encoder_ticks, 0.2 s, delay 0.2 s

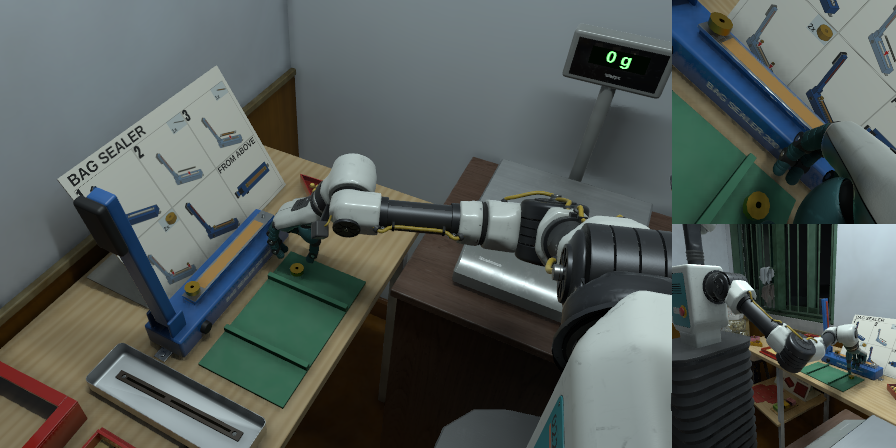R joints -4 54 100 44 -56 17, 443 -492 920, 0 0 -100, 99 -10 0, 40, tips 15 19 124, 24 75 125, 6 74 125, -10 40 66, -22 39 60. Torso joints 421. Base. Camera 182 221 1722, 18 -70 -69, -97 -25 0
2000,2665,3183,2547,1416,2238,40,15,19,124,24,75,125,6,74,125,-10,40,66,-22,39,60,421,0,0,2048

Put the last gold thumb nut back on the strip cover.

2008,2626,3156,2527,1424,2208,36,15,20,124,24,73,125,6,72,125,-10,40,67,-21,39,60,421,0,0,2048
